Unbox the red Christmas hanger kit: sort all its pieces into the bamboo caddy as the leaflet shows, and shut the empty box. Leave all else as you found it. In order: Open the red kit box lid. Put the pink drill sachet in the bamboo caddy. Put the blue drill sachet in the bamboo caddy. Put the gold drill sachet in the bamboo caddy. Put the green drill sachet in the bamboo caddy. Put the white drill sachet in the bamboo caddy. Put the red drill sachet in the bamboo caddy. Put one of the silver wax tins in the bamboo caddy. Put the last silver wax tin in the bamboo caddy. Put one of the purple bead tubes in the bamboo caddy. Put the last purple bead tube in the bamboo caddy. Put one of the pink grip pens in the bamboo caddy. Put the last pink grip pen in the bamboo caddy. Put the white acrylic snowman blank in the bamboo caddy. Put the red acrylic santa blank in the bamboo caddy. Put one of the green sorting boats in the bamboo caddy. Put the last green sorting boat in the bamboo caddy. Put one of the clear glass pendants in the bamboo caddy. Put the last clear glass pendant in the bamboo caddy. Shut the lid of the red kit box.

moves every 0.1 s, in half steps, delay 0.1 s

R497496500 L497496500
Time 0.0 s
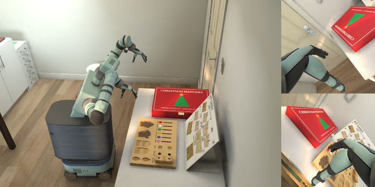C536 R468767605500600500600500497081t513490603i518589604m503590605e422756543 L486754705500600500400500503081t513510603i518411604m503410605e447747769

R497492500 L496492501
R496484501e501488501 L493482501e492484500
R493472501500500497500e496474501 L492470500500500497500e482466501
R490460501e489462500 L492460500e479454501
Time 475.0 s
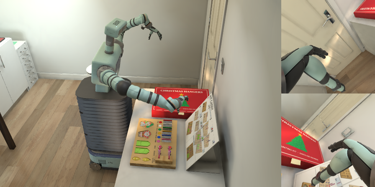C536 R555766576526591533556458571081t513489603i517589604m503589605e465718562 L521743782500600500401500514081t513511603i518411604m504411605e443733820

hold
hold
hold
hold
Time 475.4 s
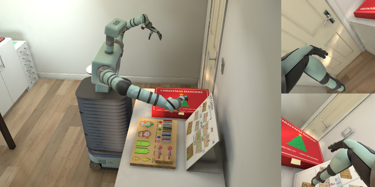C536 R555766576526591533556458571081t513489603i517589604m503589605e465718562 L521743782500600500401500514081t513511603i518411604m504411605e443733820

hold
hold
hold
hold
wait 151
done
